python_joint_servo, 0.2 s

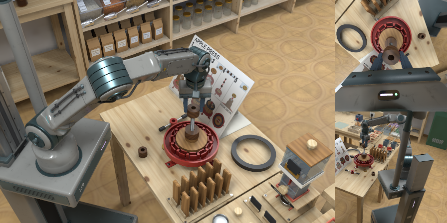R joints 12 41 64 98 -39 67 -44, 493 269 1048, 0 0 -100, -95 -30 0, 47. Torso joints 550. Base. Camera 647 -653 1936, -19 69 -70, 97 26 0
arm.servo_j([0.206, 0.707, 1.119, 1.706, -0.680, 1.176, -0.776])
arm.gripper.move(0.047)
torso.move(0.550)
base.move(0.000, 0.000, 0.000)

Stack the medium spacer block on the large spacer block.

arm.servo_j([0.197, 0.729, 1.101, 1.727, -0.705, 1.142, -0.759])
arm.gripper.move(0.037)
torso.move(0.551)
